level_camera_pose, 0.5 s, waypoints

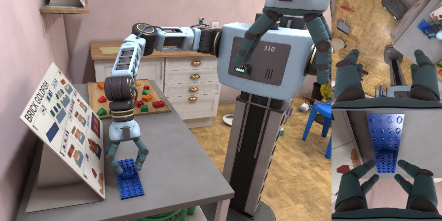R -88 455 550, 12 95 -28, 95 -2 32, 46, tips 18 -31 131, 19 31 131, -19 26 131, -19 -26 131. L 197 105 399, 0 100 0, -80 0 60, 112, tips 19 66 131, 19 -66 131, -19 -66 131, -19 66 131. Base. Camera 511, 2 45 89, 100 -4 0
R478614387512595472595498532046t500500500i500500500m500500500r500500500 L549526350500600500420500560112t500500500i500500500m500500500r500500500 B500500500

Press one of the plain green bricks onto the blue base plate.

R480600423509596472597498526044t500501500m500504501r500497501
